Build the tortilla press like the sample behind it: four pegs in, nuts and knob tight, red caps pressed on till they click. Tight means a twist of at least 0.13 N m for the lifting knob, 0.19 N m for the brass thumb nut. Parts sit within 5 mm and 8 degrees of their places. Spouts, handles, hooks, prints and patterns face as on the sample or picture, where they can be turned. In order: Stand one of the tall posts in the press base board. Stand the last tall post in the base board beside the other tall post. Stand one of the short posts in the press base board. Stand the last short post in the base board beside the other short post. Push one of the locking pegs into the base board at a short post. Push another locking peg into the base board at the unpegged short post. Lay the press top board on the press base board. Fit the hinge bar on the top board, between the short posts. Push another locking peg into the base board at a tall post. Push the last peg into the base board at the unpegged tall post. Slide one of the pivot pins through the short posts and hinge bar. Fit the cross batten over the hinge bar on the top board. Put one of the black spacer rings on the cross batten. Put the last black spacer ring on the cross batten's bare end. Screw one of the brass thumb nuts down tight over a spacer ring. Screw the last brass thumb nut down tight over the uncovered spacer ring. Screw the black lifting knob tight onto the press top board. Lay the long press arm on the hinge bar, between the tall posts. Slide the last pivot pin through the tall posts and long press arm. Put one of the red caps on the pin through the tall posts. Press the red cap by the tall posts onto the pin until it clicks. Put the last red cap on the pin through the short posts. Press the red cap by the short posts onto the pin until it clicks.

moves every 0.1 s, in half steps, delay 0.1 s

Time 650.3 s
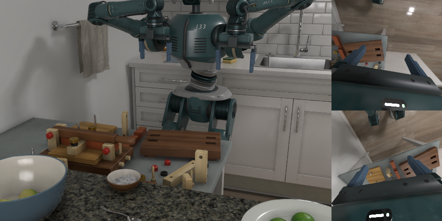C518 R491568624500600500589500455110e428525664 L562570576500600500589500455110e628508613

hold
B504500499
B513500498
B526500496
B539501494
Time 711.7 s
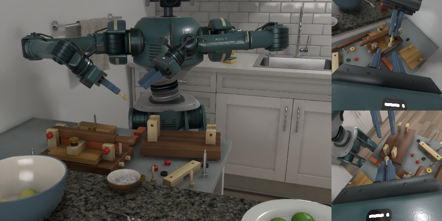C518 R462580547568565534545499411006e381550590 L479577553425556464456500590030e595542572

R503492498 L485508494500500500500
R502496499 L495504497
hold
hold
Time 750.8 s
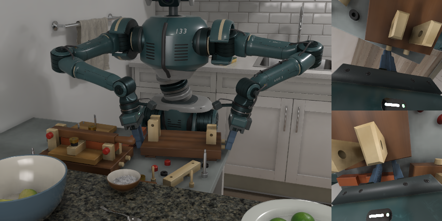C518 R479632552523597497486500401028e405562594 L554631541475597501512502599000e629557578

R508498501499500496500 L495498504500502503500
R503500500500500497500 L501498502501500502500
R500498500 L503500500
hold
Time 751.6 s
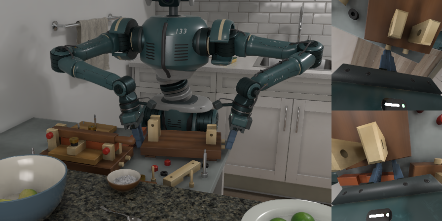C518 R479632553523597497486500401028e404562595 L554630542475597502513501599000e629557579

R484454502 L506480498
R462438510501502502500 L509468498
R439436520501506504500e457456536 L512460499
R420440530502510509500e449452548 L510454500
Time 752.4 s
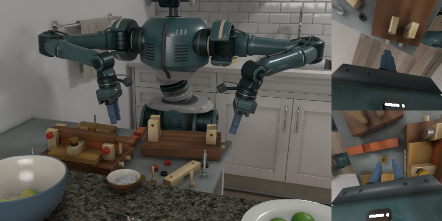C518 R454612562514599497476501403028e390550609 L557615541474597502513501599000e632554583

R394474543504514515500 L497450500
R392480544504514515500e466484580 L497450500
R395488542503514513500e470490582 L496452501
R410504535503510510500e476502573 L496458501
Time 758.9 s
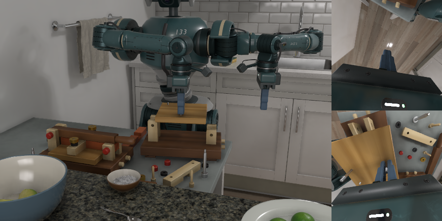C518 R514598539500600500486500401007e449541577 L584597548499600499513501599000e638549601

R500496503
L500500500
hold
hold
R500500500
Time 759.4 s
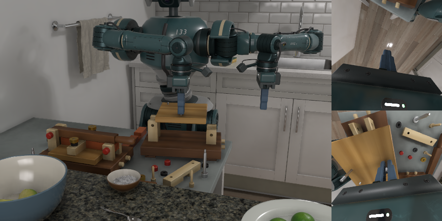C518 R514598540500600500486500401007e448541577 L583597548499600499513501599000e638549601

R498504501502502499500
R500508503
R500510503
R501510502502500499500
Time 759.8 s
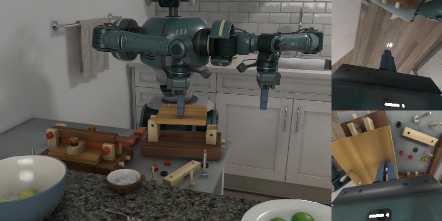C518 R514599540500600500485500401007e448541577 L583597548499600499513501599000e638549601

R501514502
R498528501
R500542503
R500548503
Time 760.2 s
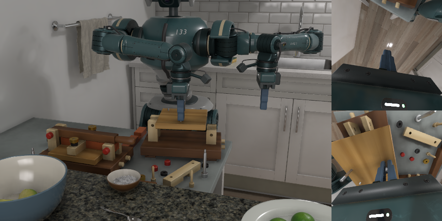C518 R514605540501600500485500401007e448543577 L583597548499600499513501599000e638549601

R501548502
R500546500
R500540500
R498526501
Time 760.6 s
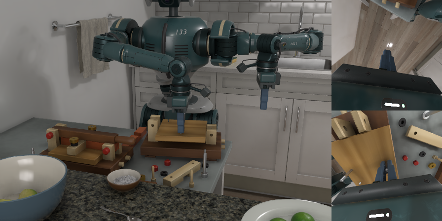C518 R514615540501600500485500401007e448549576 L583597548499600499513501599000e638549601

R500510503
R500500500
hold
hold
hold
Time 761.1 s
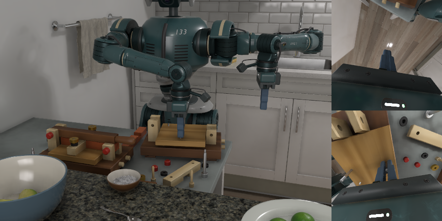C518 R514618540501600500485500401007e448551576 L583597548499600499513501599000e638549601

R500498503
R500502503
R500504503
R501504502
R501504502
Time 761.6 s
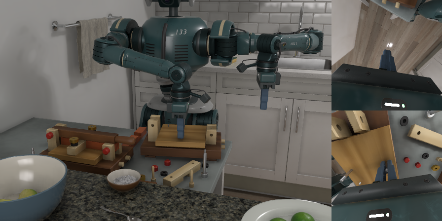C518 R514619540501600500485500401007e448552576 L583597548499600499513501599000e638549601

R500508500500500500514
hold
hold
hold
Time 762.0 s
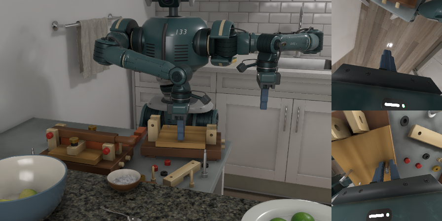C518 R514620540501600499485500401021e449552576 L583597548499600499513501599000e638549601

hold
hold
R498476501 L490488500499518498540
R497450500 L479478499499538498540
R489424499 L459476497500558500540
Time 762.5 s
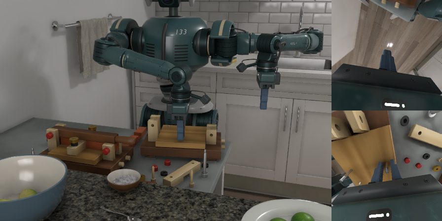C518 R514619540501600500485500401021e448552576 L583597548500600499517501598002e638549600

R473416495 L444482493500572500540
R440430489 L432488495502580499533
R408454483 L427494494502584499500
R388474481 L424498494500586500500
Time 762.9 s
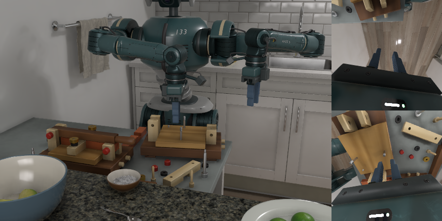C518 R508603539501600499485500401021e442543577 L572593547500600499562501579038e634551588

R385486481 L425500493500588500500e459508423
R385494481 L427500494500588500500e453504425
R384496479 L427500494500586500500
R384498479 L425500495500586500500
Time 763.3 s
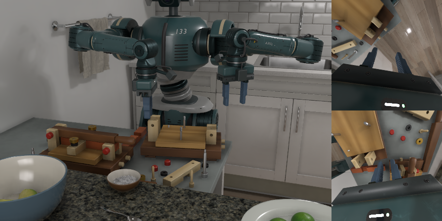C518 R484599535501600499485500401021e424541582 L556592546500600499597500526053e625553572

R385496481 L425500495500586500500
R385498481 L426502497500588500500
R385498481 L426502500500588500500
R384498479 L426500503500586500500e435502450
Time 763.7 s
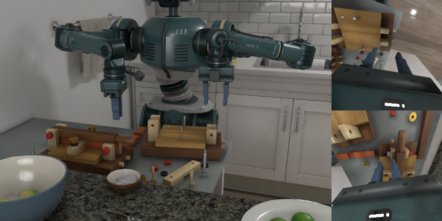C518 R459598531501600500485500401021e411542589 L540592545500600499593500464053e613555558

R387498480 L425500505500586500500e430498453
R402498483 L427500507500586500500
R420500486 L426500510500588500500e427490463
R446496489 L427498511500588500500e431480468
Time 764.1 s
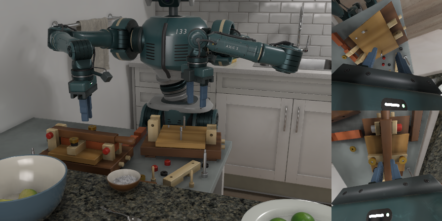C518 R436598527501600500485500401021e403543595 L525593546500600499554499416053e598555548

R465498494 L427500514500586500500e426486471
R485500497 L428502519500586500500e425498475
R493498498 L428500521501588502500e425500480
Re502492499 L431500526501588502500
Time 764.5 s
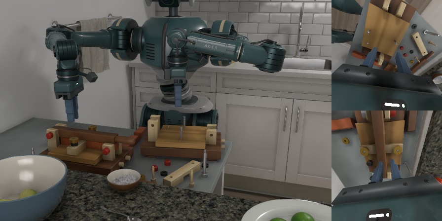C518 R428598525501600500485500401021e401543597 L509593550500600499493499400053e582553542

R500500500 L433500528500586500500
Re502494499 L432500530500586500500e430476492
L433506535500588500500e431476496
L435508534500588500500
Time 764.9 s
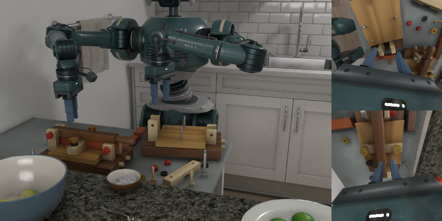C518 R428598525501600500485500401021e402542597 L495593555500600500435500424053e566551539

L436516532501586502500
L438530531501586502500
L441546531500584500500
L445568531500578500500
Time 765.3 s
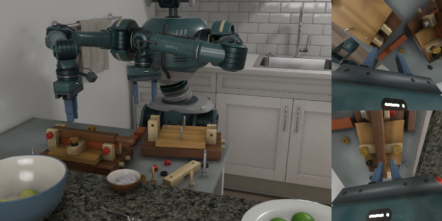C518 R428597525501600500485500401021e402543597 L481596563500600500403500478053e552552540

L453588524501566502500
L470592516501544502500e470540511
L483584508498522501500
L492560503
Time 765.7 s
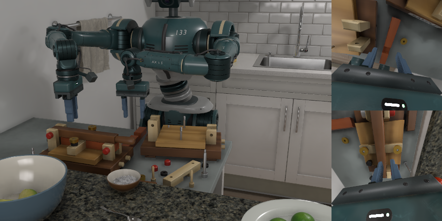C518 R428598525501600500485500401021e402543597 L471613568501600500403500524053e542560542

L498540501
L500518500
L500508500
hold
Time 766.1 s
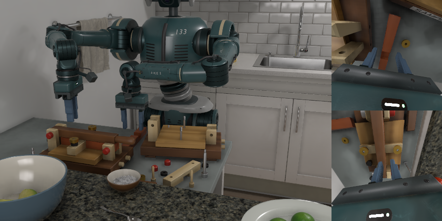C518 R428598525501600500485500401021e402542597 L470623568500600500404500527053e541565543

hold
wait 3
L502498499
hold
hold
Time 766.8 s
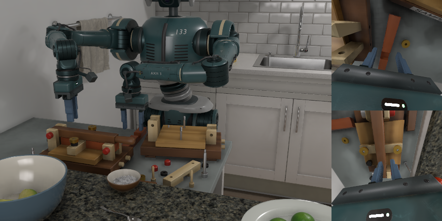C518 R428598525501600500485500401021e402542597 L471622568500600499404500527053e541564543

hold
L500510500501500502500
L500522500
L502534499
L500540500
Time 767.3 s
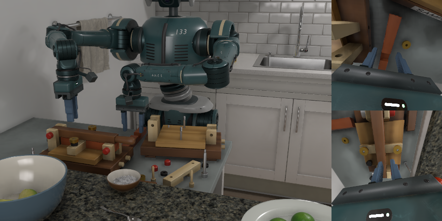C518 R428598525501600500485500401021e402542597 L471625568499600500404499527053e542566543

L500538500
L500530500
L500524500
L498518501
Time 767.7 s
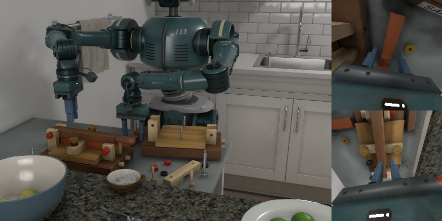C518 R428598525501600500485500401021e402542597 L471633568499600500404499527053e542570544

L500510500
L500506500
hold
hold
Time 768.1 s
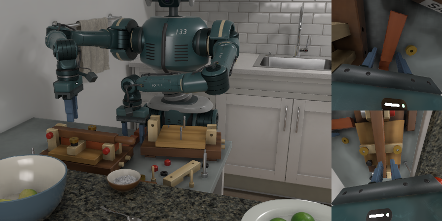C518 R428598525501600500485500401021e402542597 L470635568499600500404499527053e541571544

L500500500500500500460
L500500500500500500460
L500500500500500500460
L500500500500500500460
L500500500500500500466
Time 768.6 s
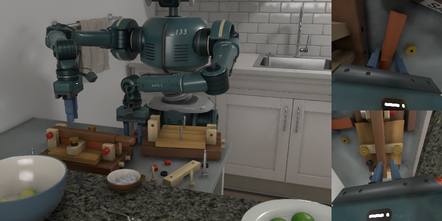C518 R428598525501600500485500401021e402542597 L470635568499600500404499527034e541571544

hold
hold
hold
L494474502
L487448506
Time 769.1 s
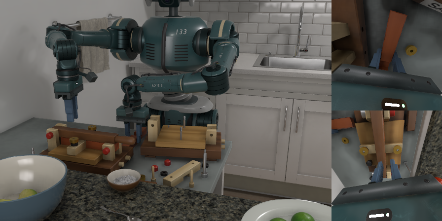C518 R428598525501600500485500401021e402542597 L470633568499600500404499527030e541570544

L473422511
L468406515500496500500
L477392510500480500500
L497390502502462499500e493440495
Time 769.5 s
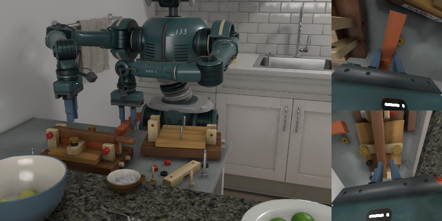C518 R427598525501600500485500401021e402542597 L465617570499600500403499525030e537564544

L522408493502442499500
L546432484500428500500
L567462478500422500500
L581482474502422499500
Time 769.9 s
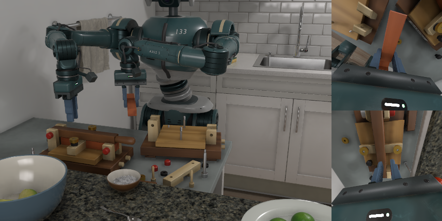C518 R427598525501600500485500401021e402542597 L471600569499600500402499481030e540555542

L589494473502420499500
L590498472502420499500
L590500472500422497500
L590500472500422497500
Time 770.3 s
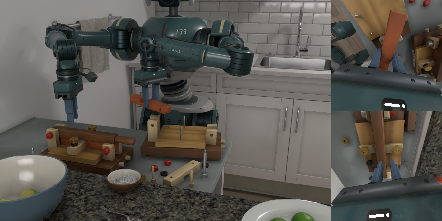C518 R428598525501600500485500401021e402542597 L490598563499600500429499430030e558555539

L590500472502422499500e603496511
L592500471500426500500
L602500468499444498500
L605504468500464497500
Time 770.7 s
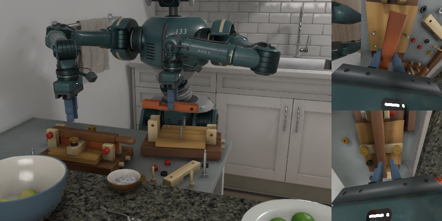C518 R428598525501600500485500401021e402542597 L509599556499600500475500403030e580555541

L574528477502484499500
L535550490
L510550497
L502534499
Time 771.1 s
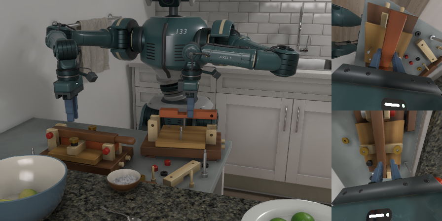C518 R428598525501600500485500401021e402542597 L523606552500600501486501401030e597557548

L500518500
hold
hold
L500500500
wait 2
L498502501
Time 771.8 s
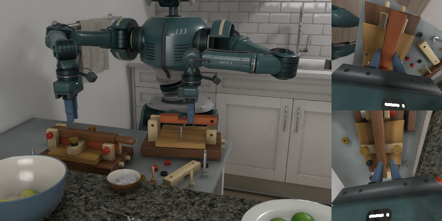C518 R428598525501600500485500401021e402542597 L523609552500600500485500401030e598560548

L498506501
L498510501
L501514502498500501500
L501516502
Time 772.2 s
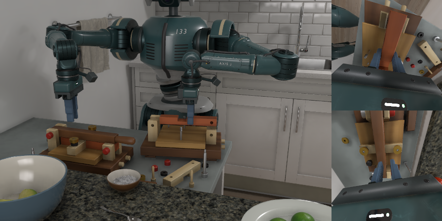C518 R428598525501600500485500401021e402542597 L522611552500600500485500401030e597560548

L500516500
L500518500
L498520501
L500520500
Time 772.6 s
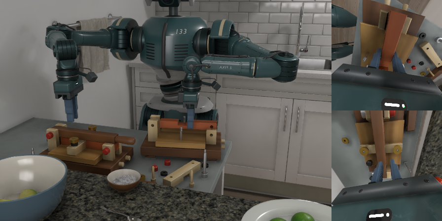C518 R428598525501600500485500401021e402542597 L523615552499600500486500401030e598562549

L500518500
L500512500
L500506500
hold
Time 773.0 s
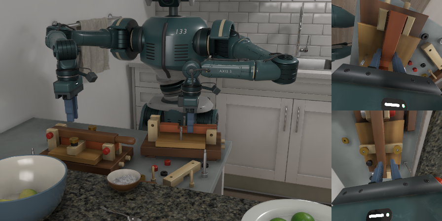C518 R428598525501600500485500401021e402542597 L522618552499600500486500401030e598564549

hold
L500500500
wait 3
L500502500
L500504500
L501506502
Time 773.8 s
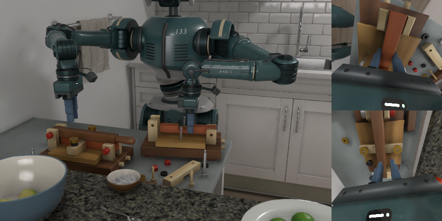C518 R428598525501600500485500401021e402542597 L522619552499600500486500401030e598564549

L500508500
L500508500
L500506500500500500514
L500504500
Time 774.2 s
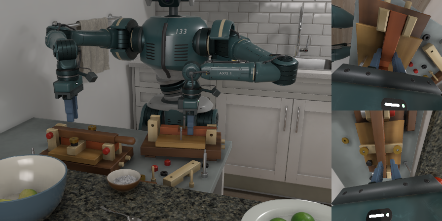C518 R428598525501600500485500401021e402542597 L523620552499600500486499401030e598565549

hold
hold
hold
hold
L500478500
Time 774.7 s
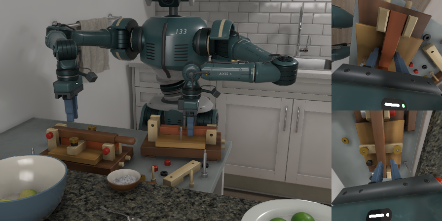C518 R428598525501600500485500401021e402542597 L523620552499600500486500401044e598565549

L499456496500498500483e501472494
L498440478500496500500
L499440457502492499500
L498454436502482499500
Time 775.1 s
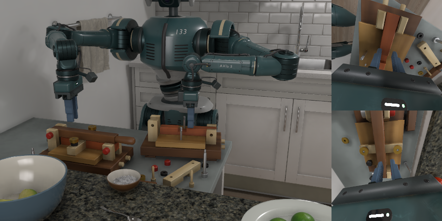C518 R428598525501600500485500401021e402542597 L522611550499600500488500401027e598561548

L498472420500474500500
L496486414500472500500
L496492414499470498500
L496498417499470498500
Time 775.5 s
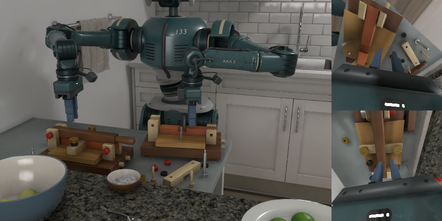C518 R428598525501600500485500401021e402542597 L522605533500600501506501400027e596558547

L497500416498468501500
L497502416498470501500
L498504417498470501500
L497504418499470498500e467494488
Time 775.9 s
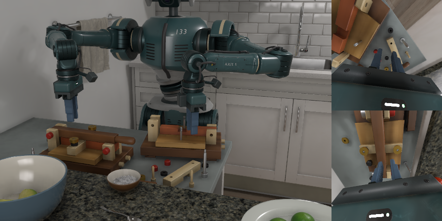C518 R428598525501600500485500401021e402542597 L521606513499600501531501405027e589558544

L496506417499468498500e462494487
L496512414497470500500e456498486
L497520416498472501500e450504486
L497530428500480500500e450508488
